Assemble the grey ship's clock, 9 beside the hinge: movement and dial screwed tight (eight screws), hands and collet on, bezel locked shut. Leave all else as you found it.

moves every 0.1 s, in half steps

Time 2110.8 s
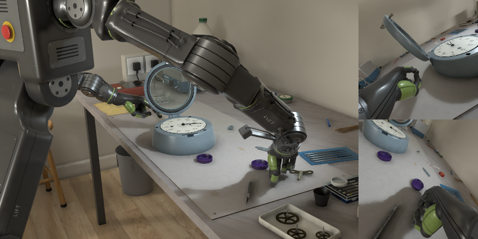C519 R558643517492600504516497599004t518533606i518561608m506544574r490540566l479539560e513550456 L463635621537593491412531463000t533422594i529390622m505460564r490462559l478463554e353574627

hold
Rt500499502
hold
R497502501
Rt500498502
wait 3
Rt499498502
hold
hold
R497504501496500499500
R498504499493500500500t500497502
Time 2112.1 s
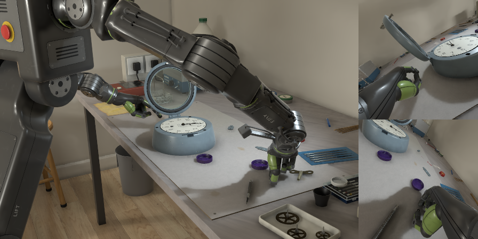C519 R558643517492600502516500599004t517533606i518561607m506544574r490540566l479539560e513550456 L463635621537593491412531463000t533422594i529390622m505460564r490462559l478463554e353574627

hold
hold
hold
Rt500504501i501496501
R498502499t500504500
Ri500496501
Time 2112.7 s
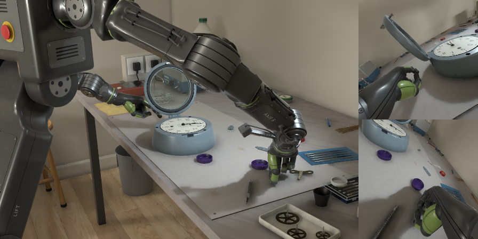C519 R558643517492600501516500599000t518536606i519557608m506544574r490540566l479539560e514550456 L463636621537593491412531463000t533422594i529390622m505460564r490462559l478463554e353574627

R497502498t500502500i500495500
hold
R498500496t500497500i500498500
Rt500500499i500499499r500500499l500500499
Rt500502498i500498498m500500497r500500497l500500497
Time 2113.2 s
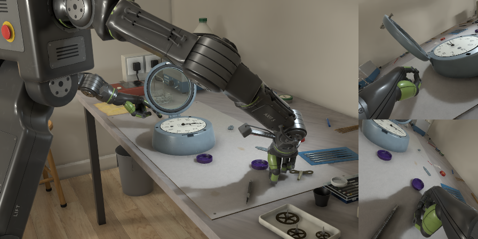C519 R558643517492600501516501599000t518536606i519555607m506544574r490540566l479539559e514550456 L464636621537593491412531463000t533422594i529390622m505460564r490462559l478463554e353574627

R498502499t500503499i500497499
Rm500500497r500500497l501500497
Rm500500497r500500497
Rm500500497r500500497l500500498
Rt500504499m500500497r500500497l500500498
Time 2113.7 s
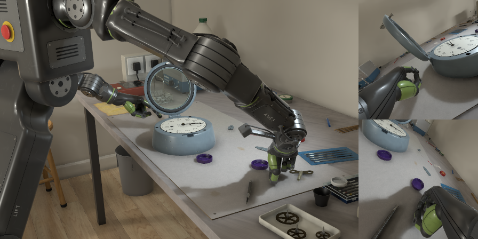C519 R558643517492600501516500599000t518536606i519554607m506544568r490540561l479540555e514550456 L463636621537593491412531463000t533422594i529390622m505460564r490462559l478463554e353574627

hold
Rm500500497r500501498l500501498
hold
hold
R498492499t500503499m500501499r499501499
R498488499m500501500
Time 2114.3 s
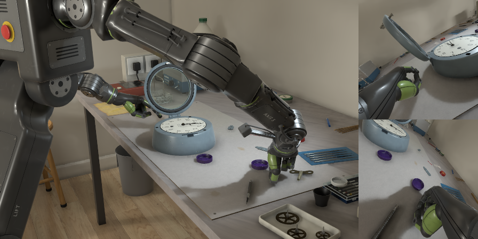C519 R557643517492600501516501599000t517536606i519555608m506544565r490541558l479541553e514549456 L463636621537593491412531463000t533422594i529390622m505460564r490462559l478463554e353574627

Rt500502499i500498499m500500501r500501500l500500501
Rm500500502r500500501
Rr500500502
Rm500500502l501500501
hold
Rr500500501
Rm500500501l500500501
R497496501r500500501
